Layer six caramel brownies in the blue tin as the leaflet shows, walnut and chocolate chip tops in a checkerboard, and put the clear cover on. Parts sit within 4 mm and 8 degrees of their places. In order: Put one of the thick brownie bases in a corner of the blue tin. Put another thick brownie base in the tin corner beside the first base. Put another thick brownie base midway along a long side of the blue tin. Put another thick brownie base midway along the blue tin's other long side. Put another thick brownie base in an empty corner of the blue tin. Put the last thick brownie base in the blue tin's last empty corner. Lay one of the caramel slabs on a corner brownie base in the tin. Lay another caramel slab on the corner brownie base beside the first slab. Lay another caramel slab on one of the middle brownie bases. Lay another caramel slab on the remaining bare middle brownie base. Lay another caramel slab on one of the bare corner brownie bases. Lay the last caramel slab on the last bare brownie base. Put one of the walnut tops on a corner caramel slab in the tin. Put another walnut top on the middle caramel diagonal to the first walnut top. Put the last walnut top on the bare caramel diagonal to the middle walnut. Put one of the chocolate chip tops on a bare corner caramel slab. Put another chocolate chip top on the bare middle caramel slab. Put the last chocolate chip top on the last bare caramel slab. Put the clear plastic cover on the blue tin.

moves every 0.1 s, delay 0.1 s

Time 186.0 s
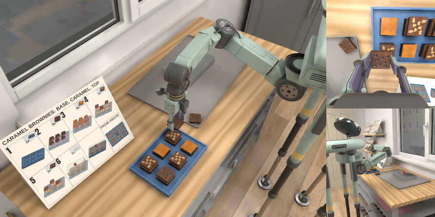C548 R502720432502600500440501420049e550669504

R474503463499501502500
R480506472
R487510484
R493513493
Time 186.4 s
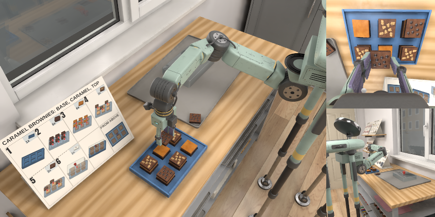C548 R493721417501600500440500420049e544671490

R497513499500500500500
R499511500
R500507500
R500505501
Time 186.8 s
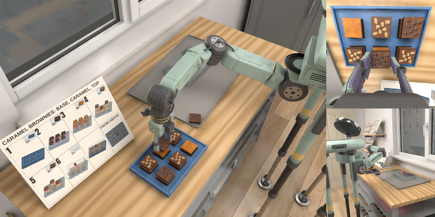C548 R492727416500600500440500420049e543673490

hold
hold
hold
R499504501
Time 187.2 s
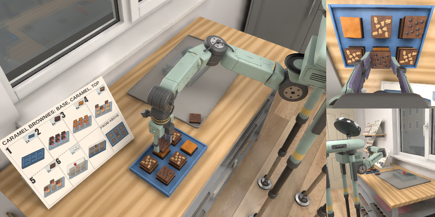C548 R492727416501600500440500420049e543673490

R498508502500500501500
R498511502
R499511501
R500509501
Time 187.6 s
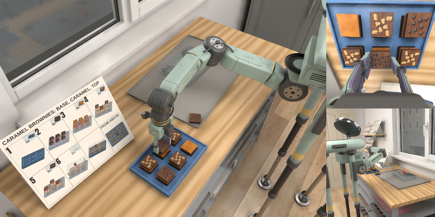C548 R491731417500600500440500420049e543675491

R500507500
R500504500500501500500
R500503500
R500501500
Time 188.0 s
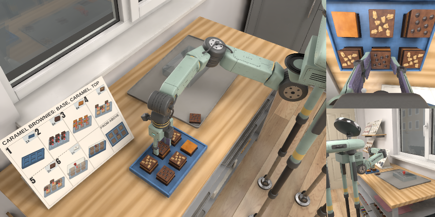C548 R491733417500600500439500421049e543676492

hold
hold
R500501500500500500515
R500501500500500500510
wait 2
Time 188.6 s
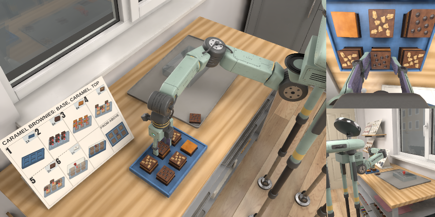C548 R491733417500600500439500421060e543676492

hold
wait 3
R500497500500500500497
R500494500
R500490500
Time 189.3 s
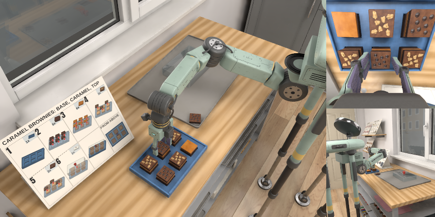C548 R491732417500600500439500421057e543675491

R501487501
R505486506500498500500
R510485512500495500500
R519489522500492499500e509496526
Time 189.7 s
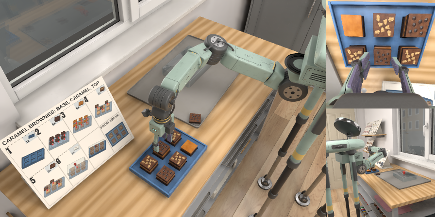C548 R493727420500600500442500419057e545672494

R527492532500489499500e514497538
R535496541500486500500e521498549
R540498546500484500500e526499553
R541500548500484499500e530502553
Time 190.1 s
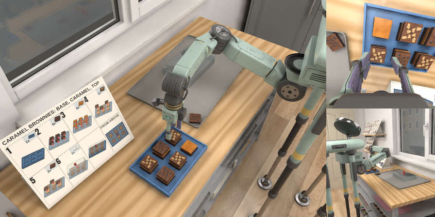C548 R507724435499600500458499409057e553671513

R541500548501484499500e532504549
R540501547501484499500e535506546
R538501544500485499500
R532503537500487498500
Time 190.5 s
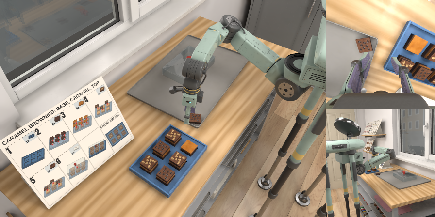C548 R524724455499600500479499402057e568674533

R524506527501490498500
R514511516501494499500
R507513508500497499500
R503513503
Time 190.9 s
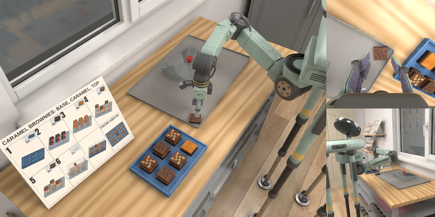C548 R531728462500600500489500401057e575677541

R501511501
R500508500
R499504500
R500502500
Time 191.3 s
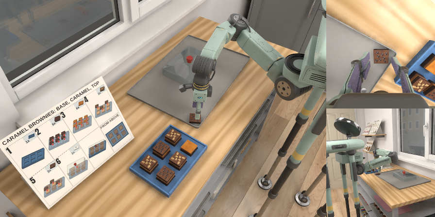C548 R531732463500600500490500401057e575679541

hold
hold
hold
R499506500
R499512500501501501500
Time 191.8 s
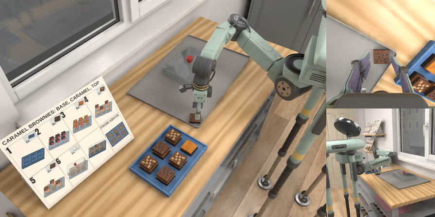C548 R531733463500600500490500401057e575679541

R499517500
R499517500
R500514500
R500510500
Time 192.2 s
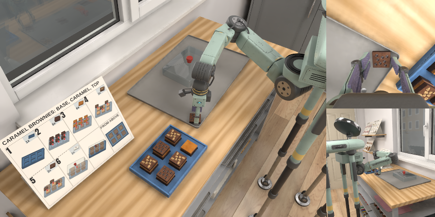C548 R530740463500600501489501401057e575681541

R501506500
R500504500
hold
hold
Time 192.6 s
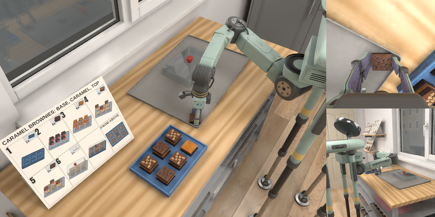C548 R531741463500600501489501401057e575682541

R500500500500500500489
hold
hold
hold
hold
